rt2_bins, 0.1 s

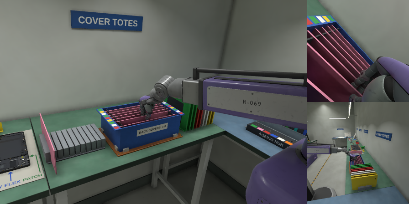R 690 95 107, 11 -14 -99, 99 0 11, 6, tips 14 37 122, 24 58 122, 7 58 122, -8 29 65, -17 31 56. Base. Camera -21 591 539, 74 -55 -38, -57 -82 9

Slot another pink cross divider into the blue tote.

0 128 128 128 128 128 128 217 128 128 128 128 128 128 127 129 129 128 130 132 127 129 132 128 128 128
